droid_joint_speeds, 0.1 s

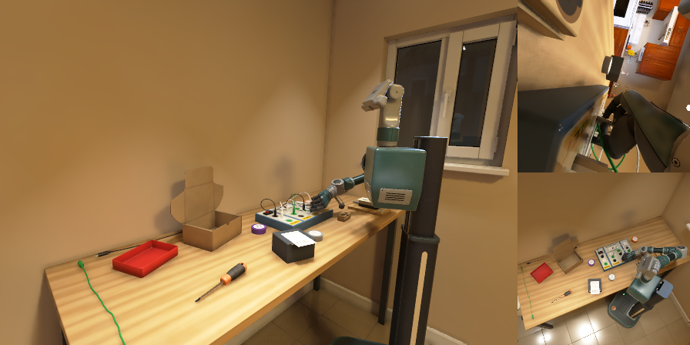R joints 109 119 -143 136 134 -24 -157, 341 -217 60, 87 17 -46, -18 98 3, 0, tips 17 37 106, 18 58 108, 6 45 63, -10 43 56, -22 42 51. Torso joints 672. Base. Camera 276 1065 453, 25 -95 -16, -97 -26 2

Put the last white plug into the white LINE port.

[0.00, 0.00, 0.00, 0.00, 0.00, 0.00, 0.00, 1.00, -0.010, -0.106, 0.056, -0.014, 0.100, 0.051, 0.000, -0.002, 0.029, -0.001, -0.001, 0.021, 0.000, 0.000, 0.020, 0.000, 0.000, 0.000, 0.00]
